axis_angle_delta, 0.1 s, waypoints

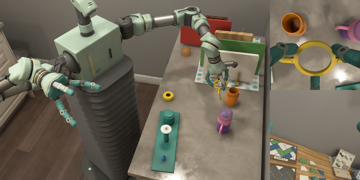R 439 -344 597, 98 16 -14, 18 -98 12, 142, tips 0 -82 147, 71 41 147, -71 41 147. L 552 375 187, 29 8 -95, 78 -60 18, 62, tips 0 38 146, 34 -19 146, -34 -20 146. Base. Camera 1033 -629 1259, -53 46 -71, 72 69 -9

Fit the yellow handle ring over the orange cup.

right position: -0.1 0.0 0.0; rotation: 0.02 -0.99 -0.12 0.1
left position: 2.4 4.2 -0.2; rotation: -0.25 0.96 -0.10 10.4; gripper: 4.8; thumb: 0.0 -1.8 -0.5; index: -2.2 1.3 -0.8; middle: 2.3 1.3 -0.8
base: 0.0 0.0 0.0
